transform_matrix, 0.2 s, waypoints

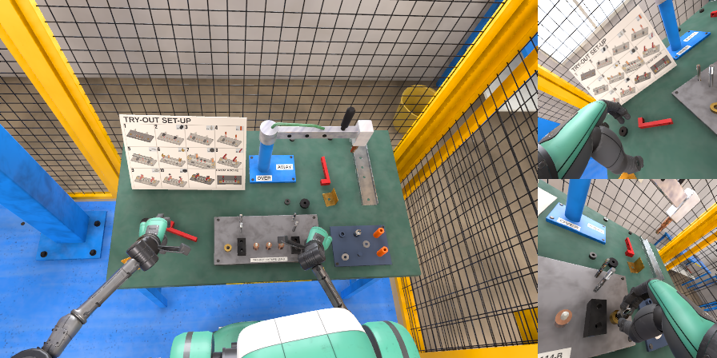R 411 -150 63, 1 -1 -100, 87 -50 2, 12, tips 15 33 124, 24 62 125, 6 59 125, -10 43 56, -22 42 51. L 412 329 171, 1 -1 -100, -100 0 -1, 68, tips 15 -6 124, 24 -88 125, 6 -89 125, -10 -40 66, -22 -39 60. Base. Camera 39 120 1336, 44 -10 -89, -6 -99 8
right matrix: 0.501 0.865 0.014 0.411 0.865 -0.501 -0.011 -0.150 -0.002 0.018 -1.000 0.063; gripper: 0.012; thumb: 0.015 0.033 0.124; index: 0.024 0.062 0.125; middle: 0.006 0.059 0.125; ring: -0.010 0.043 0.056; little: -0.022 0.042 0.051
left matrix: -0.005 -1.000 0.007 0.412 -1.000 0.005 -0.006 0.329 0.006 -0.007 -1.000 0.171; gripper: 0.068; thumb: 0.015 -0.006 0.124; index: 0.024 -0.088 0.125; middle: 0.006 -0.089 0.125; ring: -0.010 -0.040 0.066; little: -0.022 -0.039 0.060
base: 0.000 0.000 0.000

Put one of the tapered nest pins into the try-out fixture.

right matrix: 0.502 0.865 0.012 0.411 0.865 -0.502 -0.011 -0.151 -0.004 0.016 -1.000 0.063; gripper: 0.000; thumb: 0.016 0.044 0.121; index: 0.022 0.054 0.123; middle: 0.007 0.055 0.124; ring: -0.010 0.042 0.056
left matrix: -0.005 -1.000 0.007 0.413 -1.000 0.005 -0.006 0.328 0.006 -0.007 -1.000 0.172; thumb: 0.015 -0.005 0.124; index: 0.024 -0.089 0.125; middle: 0.006 -0.088 0.125
